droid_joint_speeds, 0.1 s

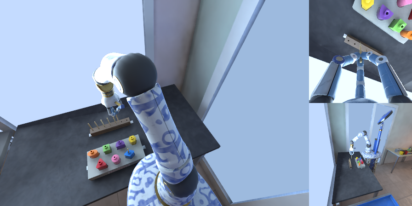R joints -15 27 -1 100 1 53 -71, 515 112 208, 1 1 -100, 10 100 1, 1, tips 0 -8 146, 8 5 146, -6 3 146. Torso joints 581. Base. Camera 10 116 802, 59 -30 -75, -45 -89 0

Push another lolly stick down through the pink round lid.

[-0.32, -0.62, 0.11, 0.72, -0.05, -0.10, 0.45, 1.00, 0.000, 0.000, 0.000, 0.000, 0.000, 0.000, 0.000, 0.000, 0.000, 0.000, 0.000, 0.000, 0.00]
